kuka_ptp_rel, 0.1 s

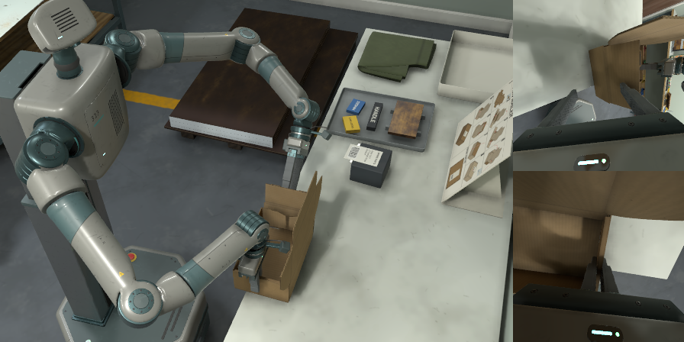R joints 56 34 -68 99 63 -96 63, 590 -184 840, 0 0 -100, -7 -100 0, 9. L joints 66 47 -83 90 115 -55 23, 611 143 901, -6 -71 -71, -5 -70 71, 104. Torso joints 765. Base. Camera 897 -1121 2290, -21 68 -71, 97 26 -4

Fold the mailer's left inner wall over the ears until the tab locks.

R: GRIP(6.3)
L: PTP_REL {A1 0.33, A2 -1.47, A3 -0.76, A4 0.40, A5 -1.06, A6 1.24, A7 1.91}
L: GRIP(104.3)
